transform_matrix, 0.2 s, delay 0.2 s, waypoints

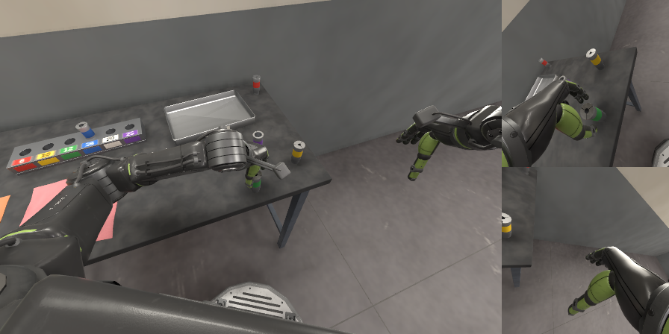R 472 -309 177, 1 -1 -100, 100 -9 1, 96, tips 15 -12 123, 21 106 124, 4 106 125, -13 107 122, -28 104 102. L 423 54 84, 0 0 -100, -97 25 0, 56, tips 15 -11 124, 23 -83 125, 6 -83 125, -10 -40 66, -21 -39 60. Base. Head 10 52. Camera 96 12 542, 61 10 -79, 17 -99 0
right matrix: 0.086 0.996 0.011 0.472 0.996 -0.086 -0.006 -0.309 -0.005 0.012 -1.000 0.177; gripper: 0.096; thumb: 0.015 -0.012 0.123; index: 0.021 0.106 0.124; middle: 0.004 0.106 0.125; ring: -0.013 0.107 0.122; little: -0.028 0.104 0.102
left matrix: -0.254 -0.967 0.000 0.423 -0.967 0.254 -0.001 0.054 0.001 -0.001 -1.000 0.084; gripper: 0.056; thumb: 0.015 -0.011 0.124; index: 0.023 -0.083 0.125; middle: 0.006 -0.083 0.125; ring: -0.010 -0.040 0.066; little: -0.021 -0.039 0.060
base: 0.000 0.000 0.000
head: 0.167 0.908

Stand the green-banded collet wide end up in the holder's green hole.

right matrix: 0.072 0.997 0.007 0.472 0.997 -0.072 -0.006 -0.309 -0.006 0.007 -1.000 0.176
left matrix: -0.253 -0.967 0.001 0.423 -0.967 0.253 0.000 0.054 0.000 -0.001 -1.000 0.070; gripper: 0.028; thumb: 0.015 -0.026 0.124; index: 0.023 -0.067 0.125; middle: 0.006 -0.068 0.125; little: -0.021 -0.039 0.059
head: 0.164 0.908
